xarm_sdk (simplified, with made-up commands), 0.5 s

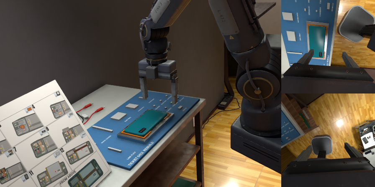R 438 -182 265, 0 0 -100, 0 -100 0, 110. L 343 319 132, 1 1 -100, -92 -40 -1, 97. Base. Camera -434 877 557, 78 -49 -39, -57 -82 -10
right.set_servo_cartesian([438.3, -181.8, 265.2, 179.9, 0.2, 0.0])
right.set_gripper_position(850)
left.set_servo_cartesian([343.0, 319.1, 132.4, -179.5, 0.4, -66.5])
left.set_gripper_position(747)
base.move(0.0, 0.0, 0.0)

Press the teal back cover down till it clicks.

right.set_servo_cartesian([438.6, -182.0, 264.9, 180.0, 0.1, 0.0])
left.set_servo_cartesian([334.1, 314.5, 144.8, -180.1, 0.3, -66.6])
left.set_gripper_position(850)
